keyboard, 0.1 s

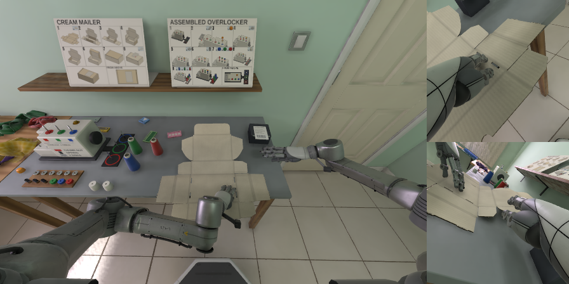R 331 635 449, -38 92 8, -90 -38 20, 39, tips 30 105 101, 29 155 105, 4 165 110, -19 156 105. L 55 677 233, 8 99 -14, -33 -11 -94, 39, tips 30 -105 101, 29 -155 104, 5 -166 110, -19 -157 105. Base. Head 0 46. Camera 1447, 0 72 69, 100 0 0

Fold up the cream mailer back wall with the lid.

R> a12 f12 w15 L> f6
